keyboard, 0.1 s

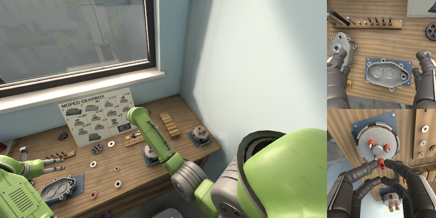R -45 647 362, 25 97 6, -19 -1 98, 8, tips 18 -12 146, 18 12 147, -18 6 143, -18 -7 143. L -554 609 197, -29 91 30, 89 15 43, 126, tips 18 74 147, 18 -74 147, -18 -74 147, -18 74 147. Base. Camera 774, 0 72 70, 100 0 0

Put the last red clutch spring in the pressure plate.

R> d3 f2 s2 e1 x8
